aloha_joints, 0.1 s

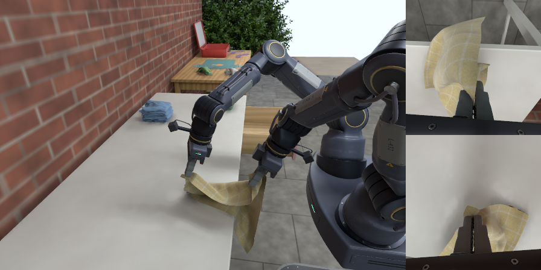R joints -13 57 30 76 -58 58 46, 572 54 963, 30 8 -95, 26 -97 0, 2. L joints 7 20 45 134 -70 46 -95, 366 94 981, 41 -2 -91, 4 100 0, 2. Torso joints 530. Base. Camera 378 729 1457, 18 -87 -46, -98 -19 -3
[0.126, 0.343, 0.780, 2.331, -1.223, 0.798, -1.653, 0.02, -0.219, 0.986, 0.527, 1.335, -1.019, 1.007, 0.809, 0.02, 0.530, 0.000, 0.000, 0.000]

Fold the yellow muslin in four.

[0.125, 0.345, 0.779, 2.332, -1.226, 0.798, -1.651, 0.03, -0.137, 1.012, 0.695, 1.273, -1.137, 1.125, 0.836, 0.03, 0.531, 0.000, 0.000, 0.000]
